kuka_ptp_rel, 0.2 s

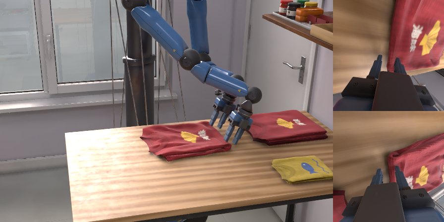R joints -22 42 32 -14 -93 54, 555 -80 33, -21 -35 -91, -46 -79 41, 37. L joints -20 6 88 24 -98 -8, 406 2 34, -20 -35 -91, -46 -79 40, 37. Torso joints 765. Base. Camera 1601 -1610 944, -63 67 -39, 72 69 1

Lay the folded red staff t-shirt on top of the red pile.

R: PTP_REL {A1 0.21, A2 0.04, A3 -1.20, A4 0.07, A5 1.11, A6 0.03}
L: PTP_REL {A1 -0.60, A2 -0.09, A3 -0.89, A4 0.00, A5 1.15, A6 0.15}
